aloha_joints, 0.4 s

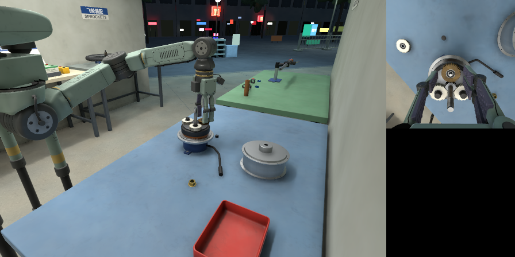R joints -77 107 81 83 74 101 -52, 687 312 929, 0 0 -100, 70 -72 0, 55. Torso joints 571. Base. Camera 851 -433 1234, -24 87 -43, 96 26 0
[-1.352, 1.868, 1.417, 1.440, 1.290, 1.757, -0.909, 0.46, 0.571, 0.000, 0.000, 0.000]

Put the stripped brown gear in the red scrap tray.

[-1.357, 1.852, 1.429, 1.457, 1.301, 1.740, -0.915, 0.46, 0.571, 0.000, 0.000, 0.000]
